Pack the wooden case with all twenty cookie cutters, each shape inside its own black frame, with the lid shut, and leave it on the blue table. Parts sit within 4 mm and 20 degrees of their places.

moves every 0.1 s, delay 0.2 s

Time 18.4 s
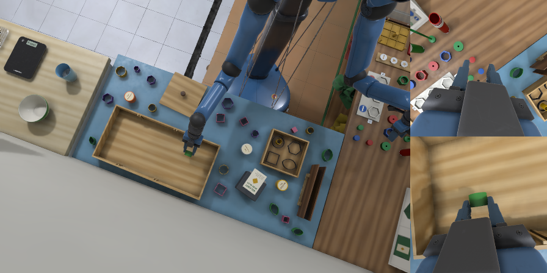C582 R479829276478580444407500536039e534788377 L723783288519590460408502462041e684784363

R507497500502496499500
R512493500503493499500
R518490499505489498500
R524488499507486498500
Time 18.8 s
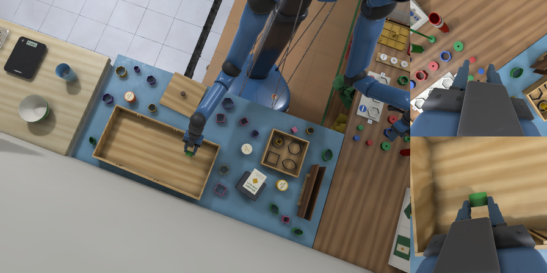C582 R480829276480581444406500533039e534787377 L723783288519590460408502462041e684784363

R527486499508484499500
R529485498509483499500
R529485498509483499500
R528486499509482499500
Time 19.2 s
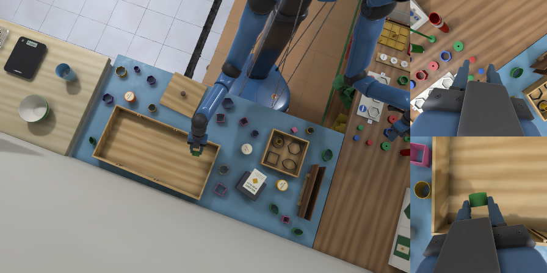C582 R490824276492586449401500514039e534786374 L723783288519590460408502462041e684784363

R527487500509482500500
R527489500509483501500
R527492500508483502500
R527495500508483502500
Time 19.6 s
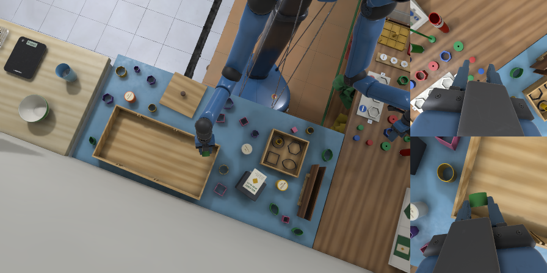C582 R502817275505592461401500487039e534783367 L723783288519590460408502462041e684784363

R527497500508483502500
R526498499508483503500
R526499500508483504500
R526500500507483505500
